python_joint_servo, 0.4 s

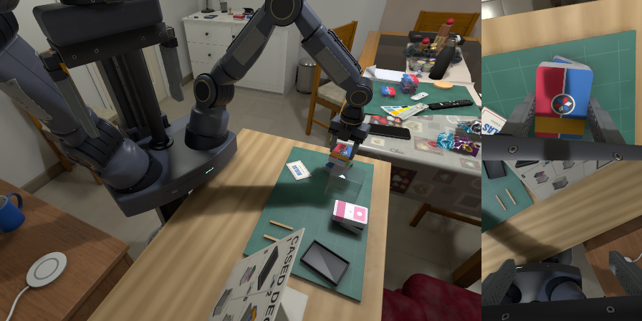R joints -21 17 10 57 -22 115 24, 414 -165 488, 0 0 -100, 0 -100 0, 110. L joints 10 34 -23 91 -6 47 73, 457 427 81, 0 0 -100, 99 14 0, 57. Torso joints 532. Base. Camera 726 -254 647, -57 48 -67, 67 74 -5
right.servo_j([-0.370, 0.297, 0.182, 1.000, -0.388, 2.009, 0.412])
right.gripper.move(0.110)
left.servo_j([0.182, 0.590, -0.406, 1.590, -0.103, 0.825, 1.271])
left.gripper.move(0.057)
torso.move(0.532)
base.move(0.000, 0.000, 0.000)

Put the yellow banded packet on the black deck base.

left.servo_j([0.050, 0.504, -0.376, 1.545, -0.171, 0.994, 1.229])
left.gripper.move(0.044)
